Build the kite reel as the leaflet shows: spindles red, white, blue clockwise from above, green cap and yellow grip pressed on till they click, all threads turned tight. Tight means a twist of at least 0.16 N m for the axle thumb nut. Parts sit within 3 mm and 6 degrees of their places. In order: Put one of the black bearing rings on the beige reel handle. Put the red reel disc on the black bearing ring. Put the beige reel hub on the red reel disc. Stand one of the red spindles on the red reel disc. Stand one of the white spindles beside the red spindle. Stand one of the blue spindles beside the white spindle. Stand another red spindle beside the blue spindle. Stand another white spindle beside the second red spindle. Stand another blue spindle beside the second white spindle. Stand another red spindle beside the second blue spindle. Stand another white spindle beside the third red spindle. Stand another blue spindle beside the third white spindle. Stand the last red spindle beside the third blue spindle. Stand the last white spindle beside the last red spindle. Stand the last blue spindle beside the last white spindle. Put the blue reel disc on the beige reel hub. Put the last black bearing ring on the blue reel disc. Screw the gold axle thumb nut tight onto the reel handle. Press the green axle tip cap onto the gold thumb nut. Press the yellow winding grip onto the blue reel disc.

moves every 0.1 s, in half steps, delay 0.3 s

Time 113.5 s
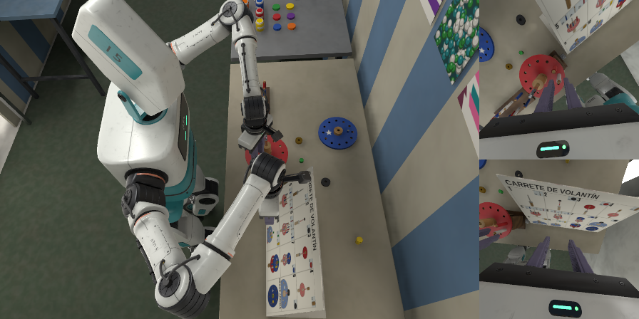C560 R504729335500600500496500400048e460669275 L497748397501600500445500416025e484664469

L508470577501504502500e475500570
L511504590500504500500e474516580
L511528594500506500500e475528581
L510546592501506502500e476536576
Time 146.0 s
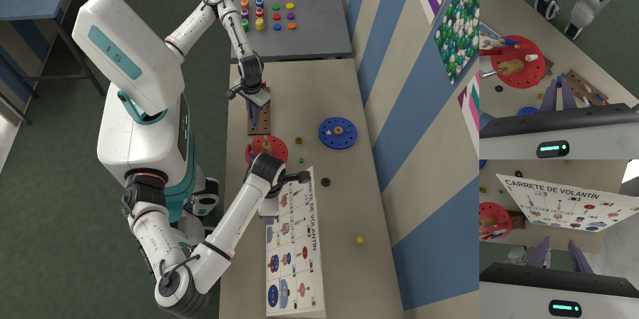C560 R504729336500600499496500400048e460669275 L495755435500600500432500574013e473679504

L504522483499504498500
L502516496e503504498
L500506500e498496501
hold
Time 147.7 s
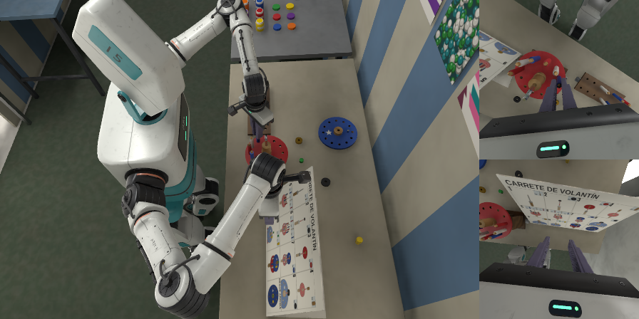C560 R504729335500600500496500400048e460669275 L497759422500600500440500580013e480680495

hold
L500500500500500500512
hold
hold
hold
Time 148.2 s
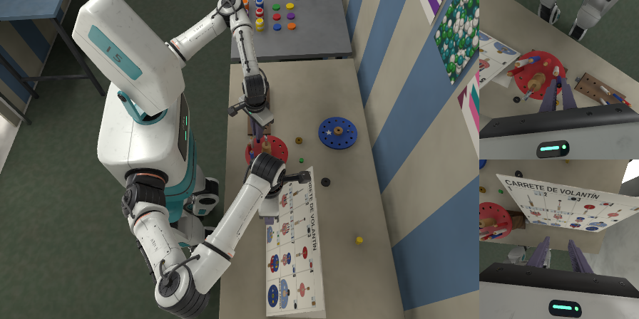C560 R504729335500600500496500400048e460669275 L497760422500600500440500580013e481680494

hold
hold
L500486500
L501470502
L501450509500490500500
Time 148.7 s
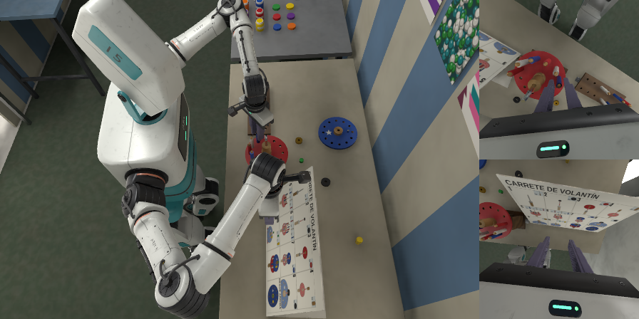C560 R504729335500600500496500400048e460669275 L497760422500600500440500580025e481680494

L503438520500476500500
L504446545498468501500e464478536
L504464568500464500500e453486553
L505484581500462500500e449502558
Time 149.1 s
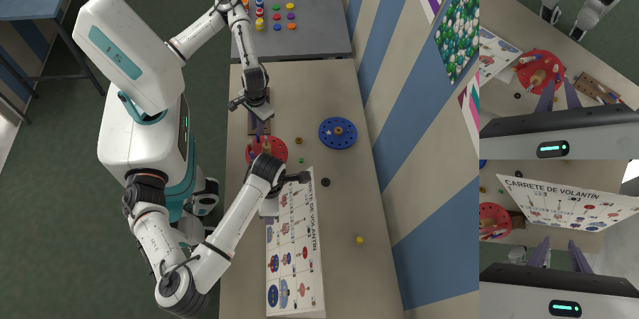C560 R504729335500600500496500400048e460669275 L497750424500600500433500574025e478676497

L508500585500462500500e449514558
L509512586501462502500e449522555
L509518586501462502500e449524550
L508524585501462502500e448526546
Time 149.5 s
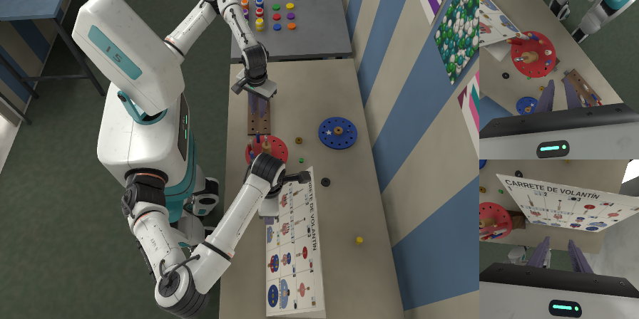C560 R504729335500600500496500400048e460669275 L499745441500600499415501552025e467677509

L506528583502464499500e450526540
L506530583502464499500
L505532581502462499500
L507536580503462501500
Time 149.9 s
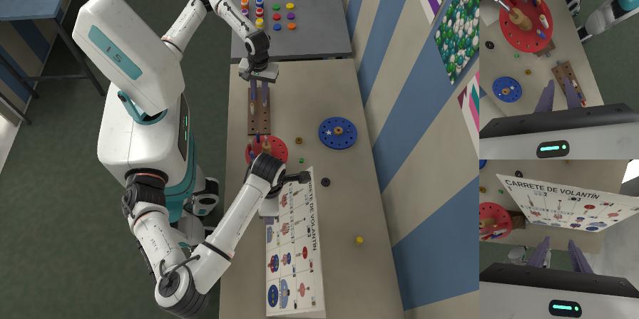C560 R504729335500600500496500400048e460669275 L500750459500600499404500526025e455682520

L507538580501462502500
L508538577500462500500
L507540576502462499500
L507542576502462499500
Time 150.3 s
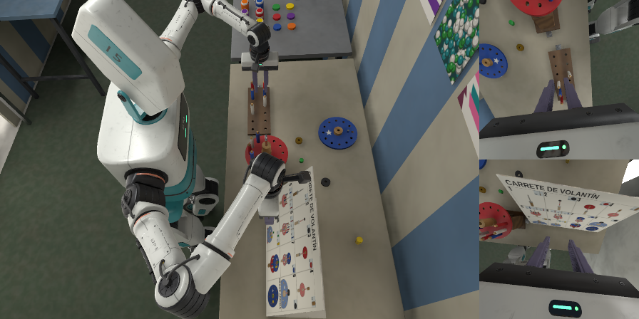C560 R504729335500600500496500400048e460669275 L502758477499600499400499497025e445689526

L507544576502462499500
L506546574500462500500
L505548572500464500500
L505550565502466499500
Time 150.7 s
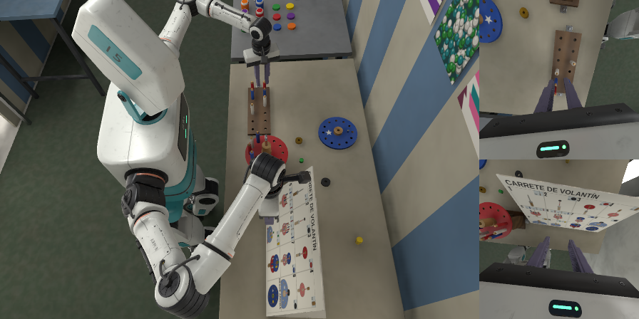C560 R504729335500600500496500400048e460669275 L504767494500600499405500469025e438695529

L506548555502468499500
L505540535502478499500e503502498
L501528516502488499500e502496499
L500512504502494499500e500498500
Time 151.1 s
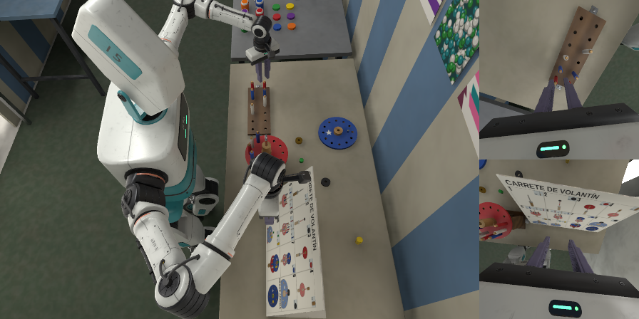C560 R504729335500600500496500400048e460669275 L505778508500600499417499445025e434698531

hold
hold
hold
hold
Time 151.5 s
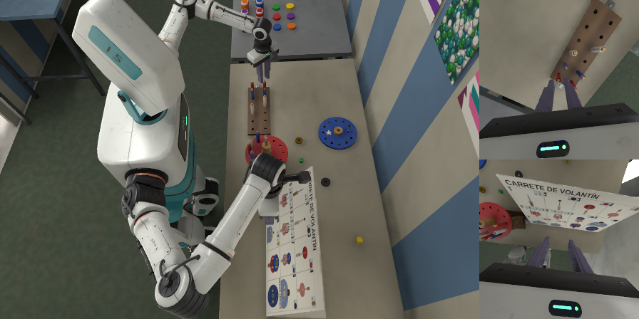C560 R504729335500600500496500400048e460669275 L505782510500600500420500440025e435697530

L503510501
L506522501
L504532500
L502538499
L500530500
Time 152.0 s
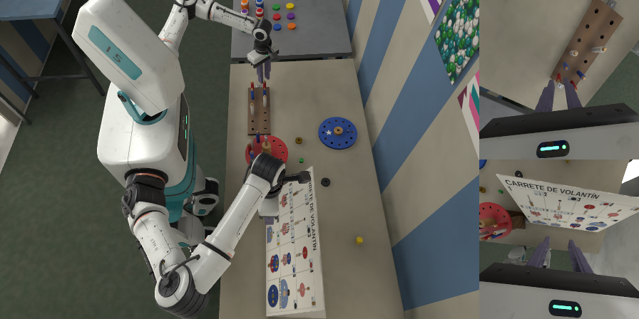C560 R504729335500600500496500400048e460669275 L506784510500600500420500440025e436698530

L500518500
hold
L500502500
L500500500500500500483
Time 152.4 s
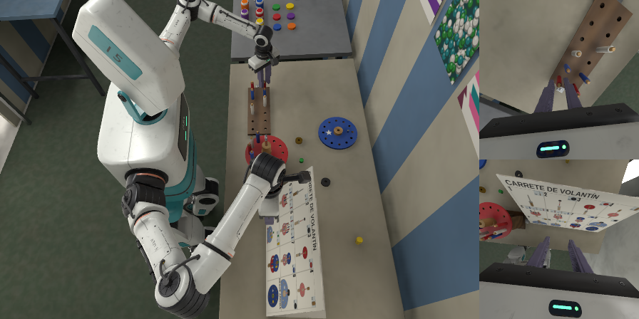C560 R504729335500600500496500400048e460669275 L506790510500600500420500440025e437699530

hold
hold
hold
hold
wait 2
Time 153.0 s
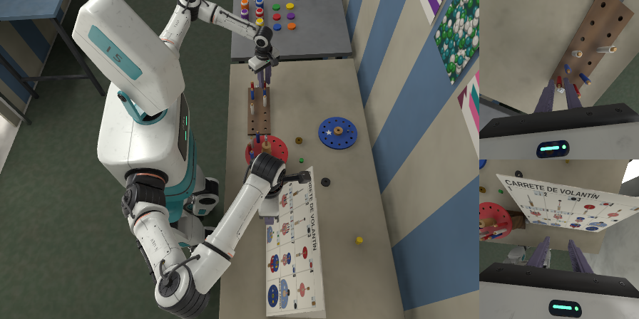C560 R504729335500600500496500400048e460669275 L506791510500600500420500440013e438699530

L500500500500500500495
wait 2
L500486500
L499470498500498500500
L500444493498490501500
L501422483498482501500
L500414462500478500500
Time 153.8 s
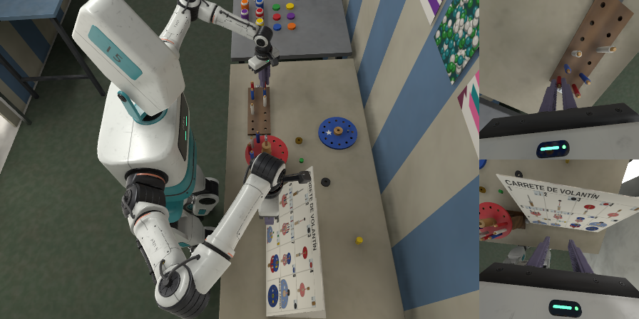C560 R504729335500600500496500400048e460669275 L506789510500600500420500440013e437698530

L499418442501474502500
L500428425501474502500e525472491
L500438413499474503500e535468488
L499450407498474501500e543472483
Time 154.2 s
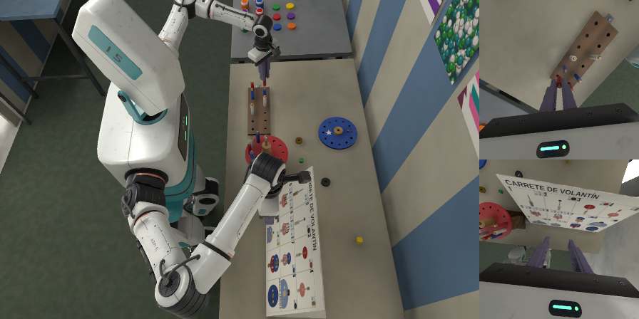C560 R504729336500600500496500400048e460669275 L506772504501600500429500429013e436696530

L500460401498474501500e548472480
L500468397498474501500e554468474
L499474395498474501500e559464466
L499478395498474501500
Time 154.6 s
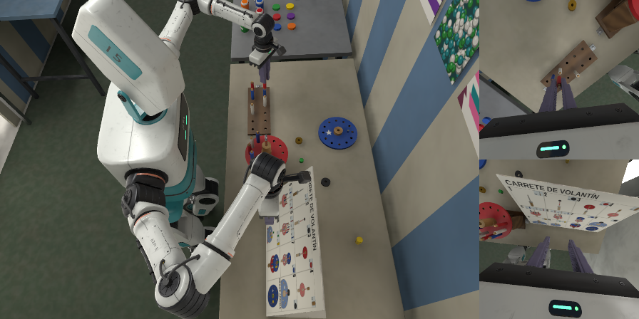C560 R504729335500600500496500400048e460669275 L506759485500600500445500417013e445689526

L500482394497474499500
L500488394499472498500
L500492394500472500500
L499496392498474501500e562468433
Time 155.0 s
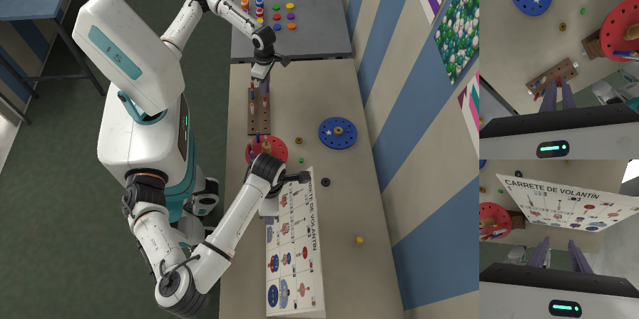C560 R504729335500600500496500400048e460669275 L505754462499600500462500407013e458682518

L500500394497474499500
L501506406497476499500
L499512423497480499500
L499514453497488499500
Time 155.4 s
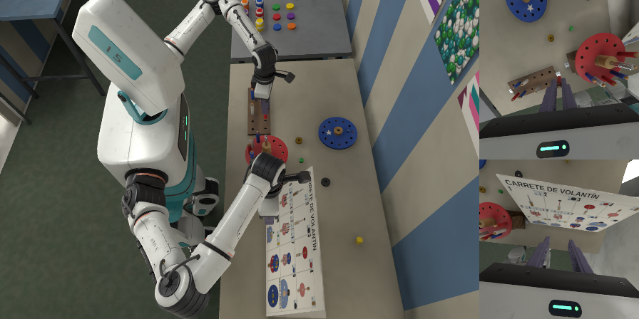C560 R504729335500600499496500400048e460669275 L505752439500600501482501402013e473675503

L500516481
L500512496500498500500
hold
hold
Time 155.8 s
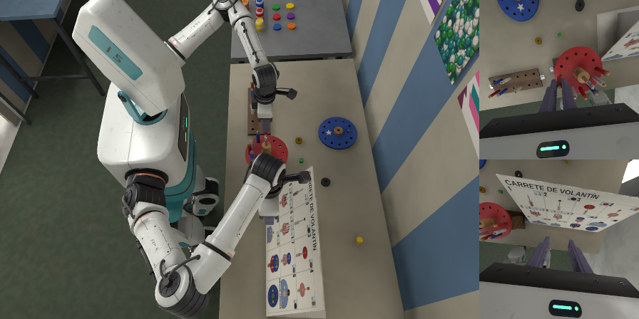C560 R504729335500600500496500400048e460669275 L505755425500600500494500400013e479675494

hold
hold
hold
hold
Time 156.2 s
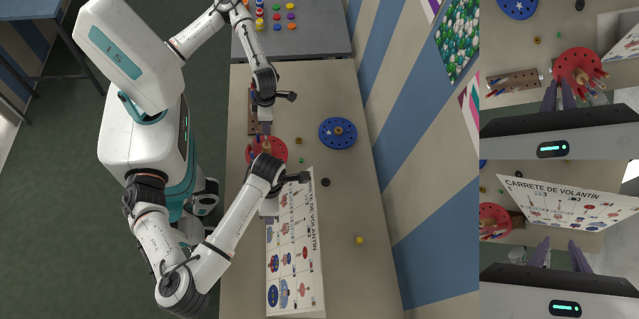C560 R504729335500600500496500400048e460669275 L505756424500600500495500400013e479675494

L502502499
L502506499
L500510500
L500510500
L500508500
L500508500
L498510501
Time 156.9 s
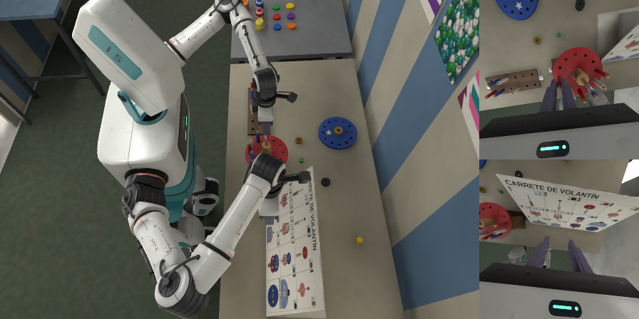C560 R504729335500600500496500400048e460669275 L505757424500600500495500400013e480676494

L498510501
L500506500
hold
hold
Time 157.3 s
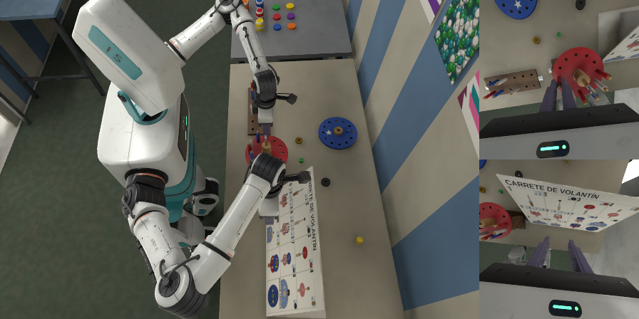C560 R504729335500600500496500400048e460669275 L505759424500600500495500400013e480677494

L500500500500500500512
hold
hold
hold
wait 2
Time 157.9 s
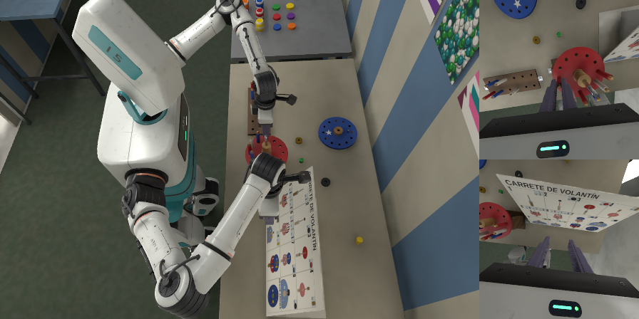C560 R504729335500600500496500400048e460669275 L505760424500600500495500400013e480677494

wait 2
L500488500
L501474502
L498458508500504500500e485478509
L494450520500510500500e477476519
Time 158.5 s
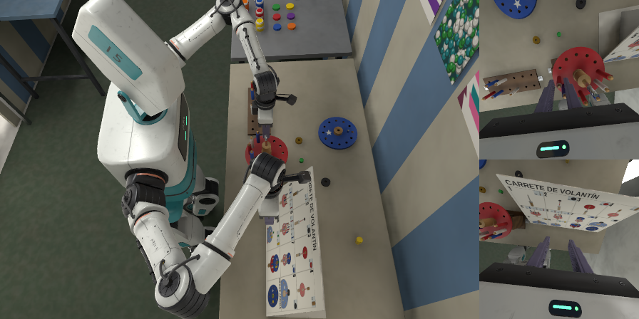C560 R504729335500600500496500400048e460669275 L505759424500600500495500400025e480677494

L487464548500514500500e465490543
L480486574500518500500e453508564
L476508590500520500500e441522576
L476522595500520500500e437534574
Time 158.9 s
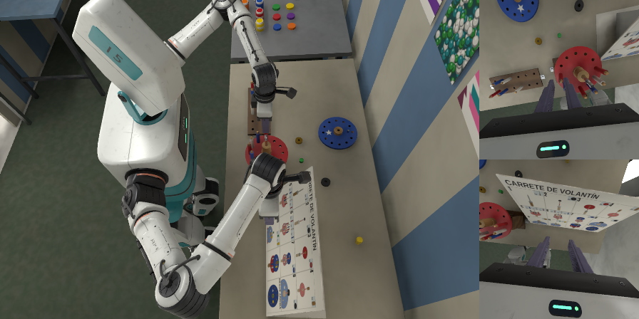C560 R504729335500600500496500400048e460669275 L504750428500600500490500401025e475673499

L475534593501520502500e436538568
L476542590501522502500e433540560
L476548587501522502500e432542554
L477554585503520501500
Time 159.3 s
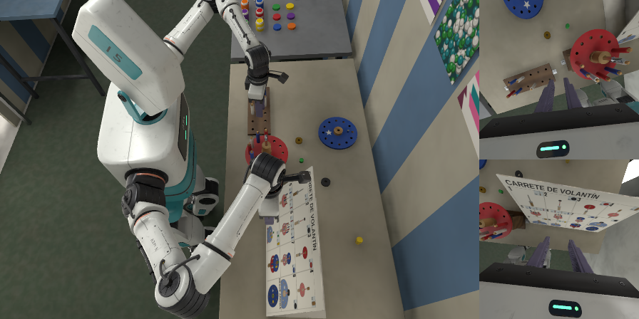C560 R504729335500600500496500400048e460669275 L499753447500600499475499403025e461680515

L478560582502520499500
L480566574502522499500
L483570560502520499500
L488568545503518501500
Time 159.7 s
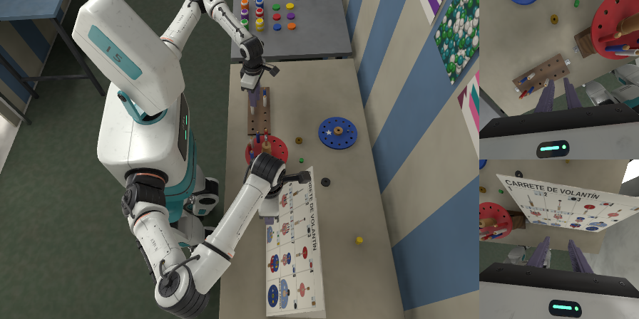C560 R504729335500600500496500400048e460669275 L494764466500600499460499408025e445690526

L494552525501512502500
L499534510500506500500
L499516503
L500504500
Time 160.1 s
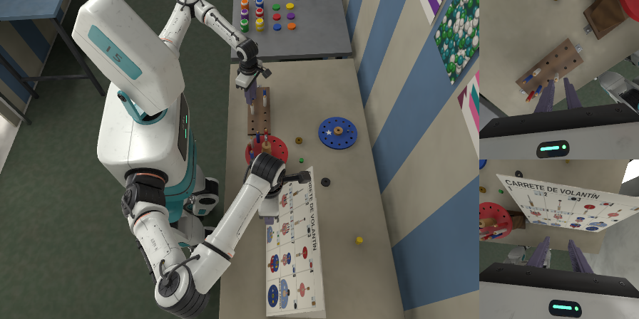C560 R504729335500600500496500400048e460669275 L491779478499600500447499415025e438696529

hold
hold
hold
L503510501
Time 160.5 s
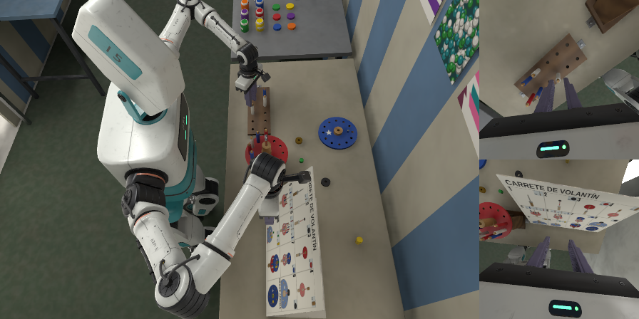C560 R504729335500600500496500400048e460669275 L491782479500600500446500416025e438697530

L504522502
L503532501
L502536499
L500530500e511502495
L500518500e504494500
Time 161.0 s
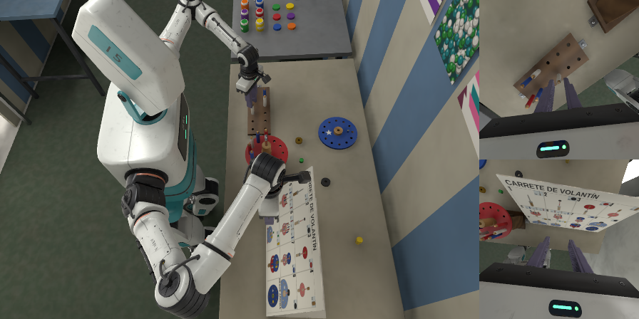C560 R504729335500600500496500400048e460669275 L491786479500600500446500416025e439698529

Le502500499
L500502500
L498500501500500500483
hold
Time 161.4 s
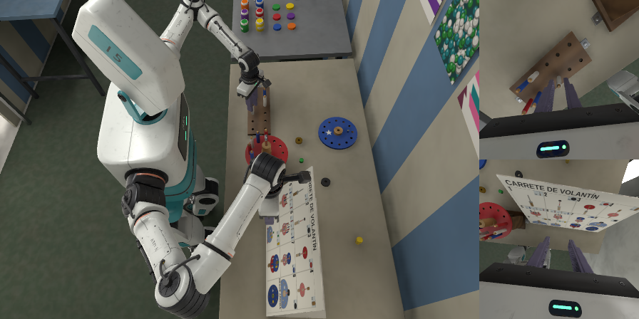C560 R504729335500600500496500400048e460669275 L492790479500600500446500416025e441698529

L500500500
hold
hold
L500500500500500500495
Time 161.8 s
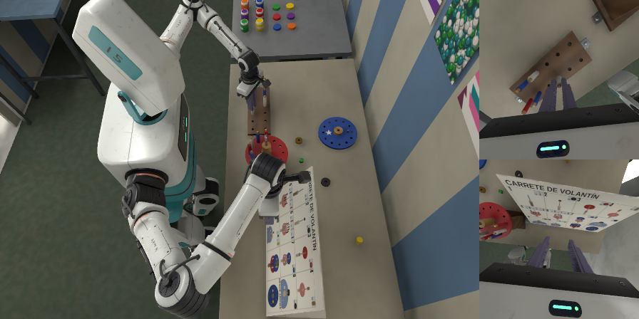C560 R504729335500600500496500400048e460669275 L491790479500600500446500416013e441698529

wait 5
L500488500
L500470500
L502442496
L504418488
L509406476e510472496
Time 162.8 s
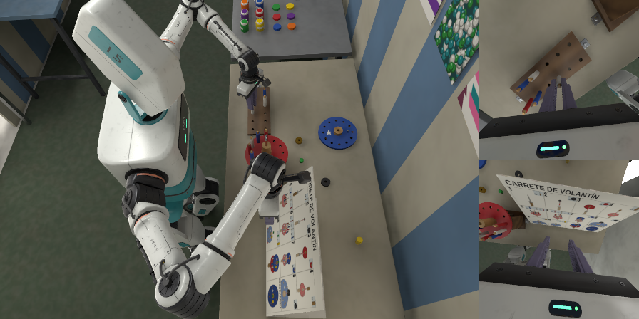C560 R504729335500600500496500400048e460669275 L491787479500600500446500416013e440698529

L515404463e531458486
L520408448
L522416440
L525422430
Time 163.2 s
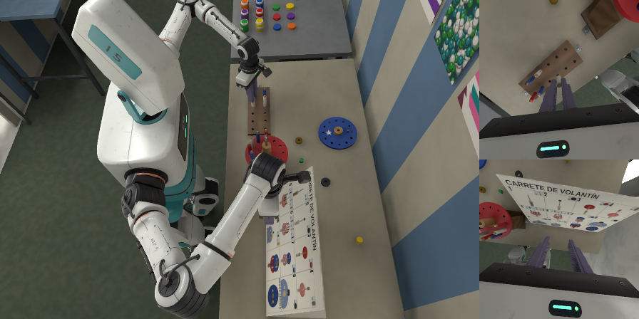C560 R504729336500600500496500400048e460669275 L493768474500600500446500416013e441692528

L530430423
L532440415
L533450409e567452437
L534462406e566456429
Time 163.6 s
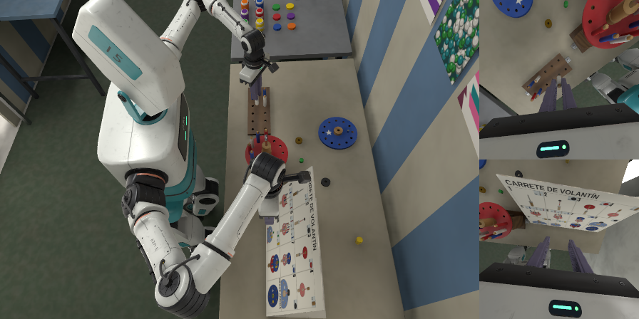C560 R504729336500600500496500400048e460669275 L499750459500600500446500416013e455682520

L537474404499500498500e564466425
L537498404e563482423
L533520409e559496424
L527548429e547512443
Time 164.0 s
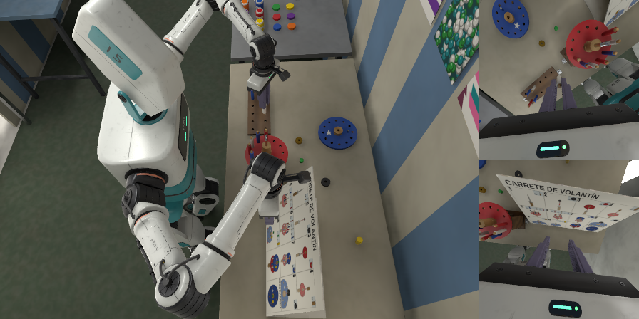C560 R504729335500600499496499400048e460669275 L506742439500600501446500416013e470672504

L518566456
L509558480
L503540493
L500520500
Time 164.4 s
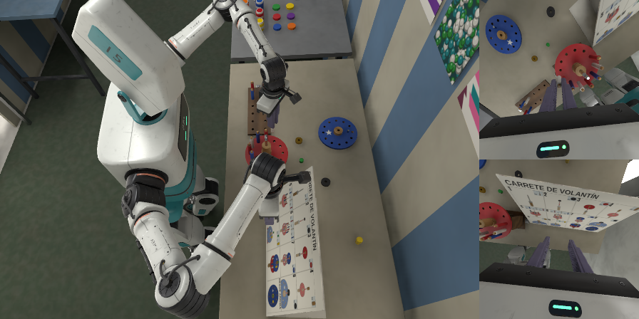C560 R504729335500600500496500400048e460669275 L511750423499600501446500416013e481674490

hold
hold
hold
L500500500
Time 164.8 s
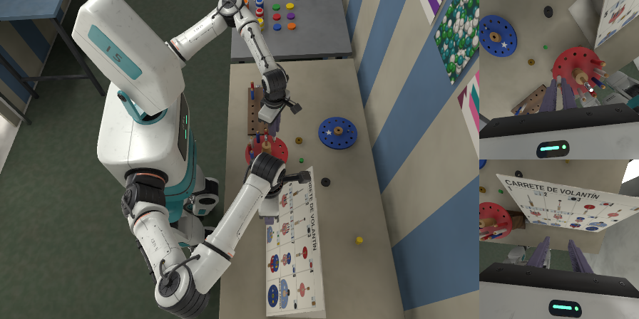C560 R504729335500600500496500400048e460669275 L512756422500600500446500416013e482677490

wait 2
L500502500
L502504499
L502506499
L501508502
L501510502
L500510500
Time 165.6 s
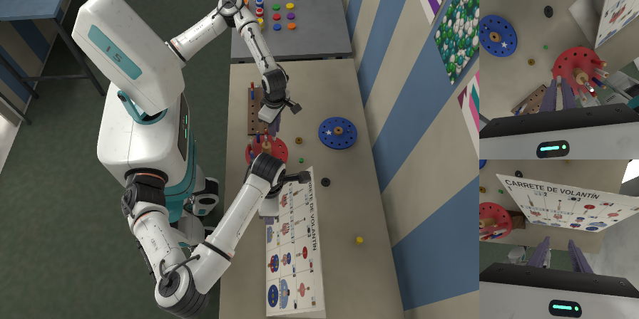C560 R504729335500600500496500400048e460669275 L512756422500600500446500416013e482677490

L499508498
L500508500
L500508500
hold
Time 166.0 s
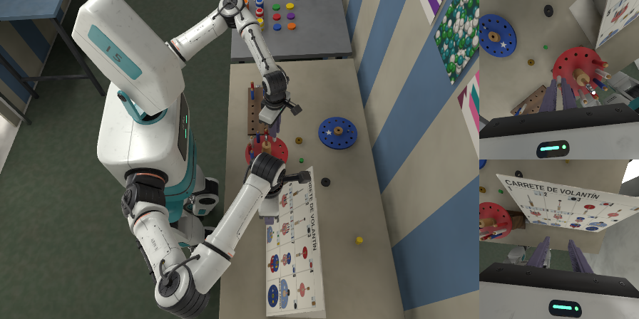C560 R504729335500600500496500400048e460669275 L512758422500600500446500416013e482678490

hold
hold
L500500500500500500512
hold
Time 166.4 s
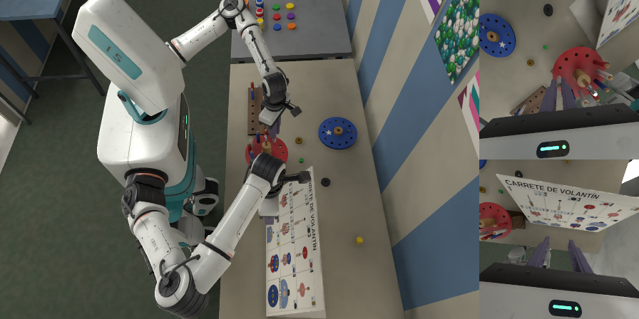C560 R504729335500600500496500400048e460669275 L512760422500600500446500416013e483678490

hold
hold
hold
hold
hold
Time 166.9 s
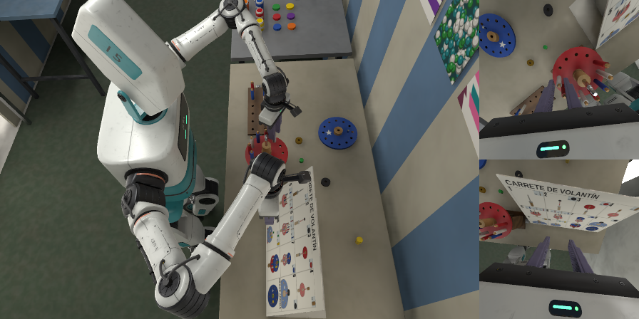C560 R504729335500600500496500400048e460669275 L512760422500600500446500416025e483678490

hold
L500486500
L499470503
L498456513
L497452530e476476522
L494466563e463484546
L490484591
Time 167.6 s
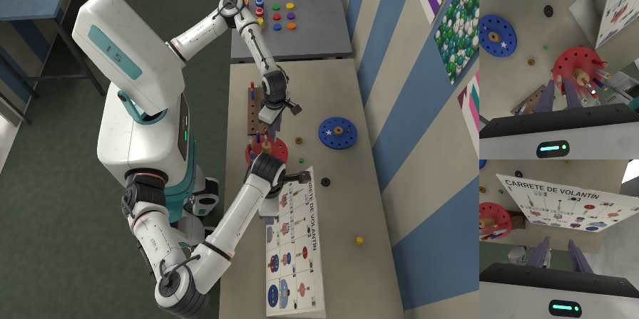C560 R504729335500600500496500400048e460669275 L512755423500600500446500416025e481676491

L490502605
L489516608
L488526606
L489530603e437526558
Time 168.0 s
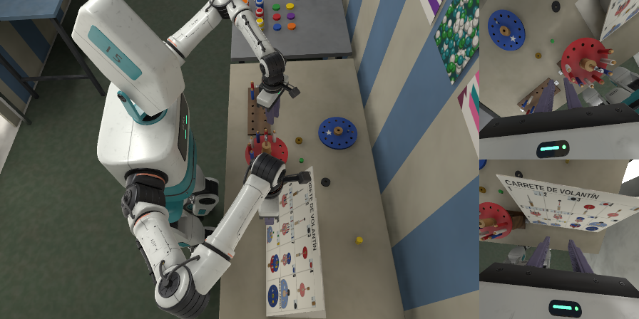C560 R504729335500600500496500400048e460669275 L511749438501600499446500416025e471676505

L489534603
L490536602
L490542602
L491546600
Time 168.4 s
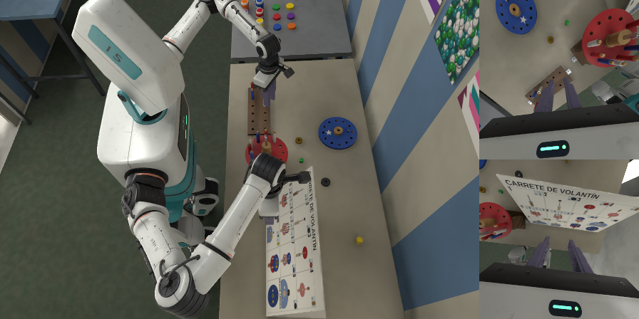C560 R504729335500600500496500400048e460669275 L508755461500600499446500416025e457683519

L491552595
L492558590
L492564578e468522513
L494566563e475512509
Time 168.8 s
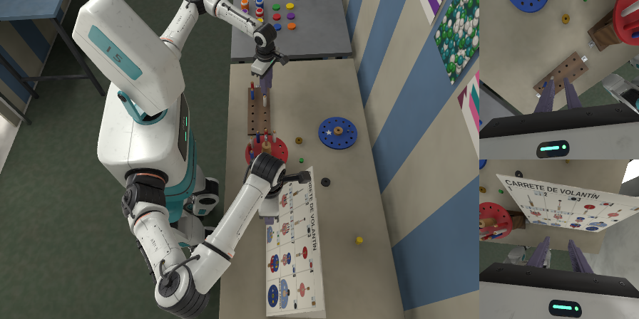C560 R504729335500600500496500400048e460669275 L507764483500600499446499416025e444692527

L497554537e492510502
L499536514
L500516504
hold
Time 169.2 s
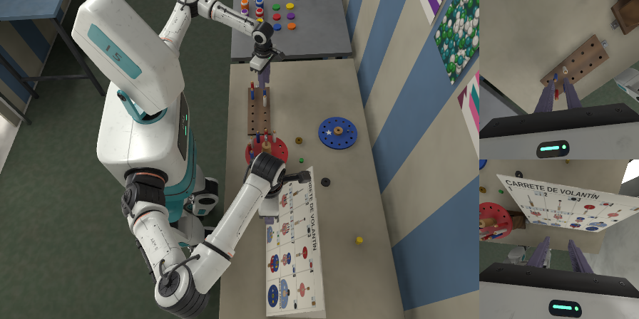C560 R504729335500600500496500400048e460669275 L505778499500600500446499416025e438696529

L500500500
hold
hold
L503510501
